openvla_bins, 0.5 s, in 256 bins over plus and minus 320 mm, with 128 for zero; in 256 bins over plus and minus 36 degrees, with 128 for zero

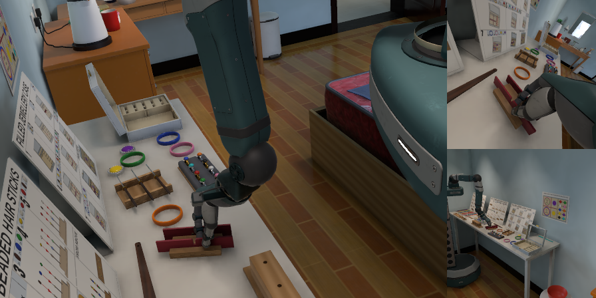R -36 168 934, -12 92 37, -38 -38 84, 0, tips 16 37 125, 21 56 126, 4 47 124. Base. Camera 615, -14 -87 -47

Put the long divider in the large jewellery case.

127 120 123 126 128 127 0 128 133 126 128 128 128 128 126 128 128 128 128
